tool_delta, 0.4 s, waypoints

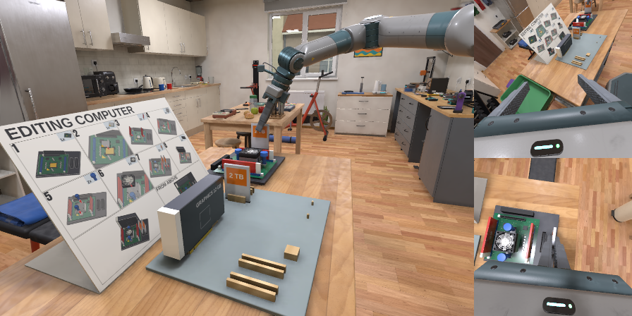R 80 211 966, -39 90 18, 41 0 91, 6. L -2 8 -3, -36 62 70, 93 20 30, 128. Base. Camera 337, -1 32 95, 100 3 0

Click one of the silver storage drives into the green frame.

R489499523500500499494 L500500500 B500500500
